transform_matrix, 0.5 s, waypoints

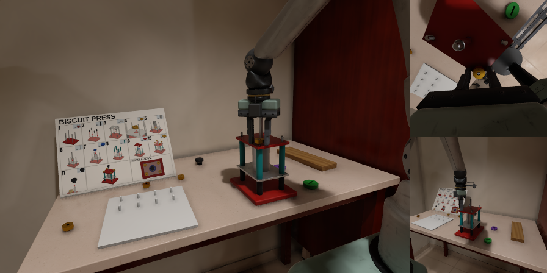R 478 16 194, 0 0 -100, -75 -66 0, 36. Base. Camera -114 386 387, 92 -31 -24, -34 -94 -6
matrix: 0.662 -0.750 0.004 0.478 -0.750 -0.662 -0.003 0.016 0.005 -0.001 -1.000 0.194; gripper: 0.036
base: 0.000 0.000 0.000

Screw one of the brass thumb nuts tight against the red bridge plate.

matrix: 0.672 -0.741 0.005 0.478 -0.741 -0.672 -0.003 0.016 0.006 -0.002 -1.000 0.194; gripper: 0.000
